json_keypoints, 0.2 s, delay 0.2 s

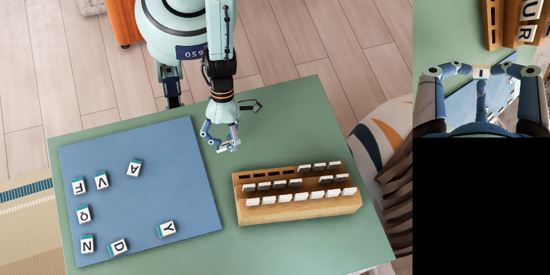R 451 -15 76, 54 -7 -84, 57 -70 43, 30, tips 0 -25 133, 21 14 133, -15 9 130. Base. Camera 939 -200 1291, -39 10 -91, 26 97 0
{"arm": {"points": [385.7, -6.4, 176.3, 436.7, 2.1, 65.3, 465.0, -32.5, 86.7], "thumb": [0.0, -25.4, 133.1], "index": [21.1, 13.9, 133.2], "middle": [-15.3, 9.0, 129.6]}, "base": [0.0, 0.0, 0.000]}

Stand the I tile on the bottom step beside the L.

{"arm": {"points": [419.1, 53.0, 175.5, 490.4, 65.2, 78.2, 496.3, 31.8, 84.4], "thumb": [0.0, -20.0, 130.9], "index": [16.5, 6.4, 129.9], "middle": [-15.0, 9.0, 129.4]}, "base": [-0.1, 0.1, 0.000]}
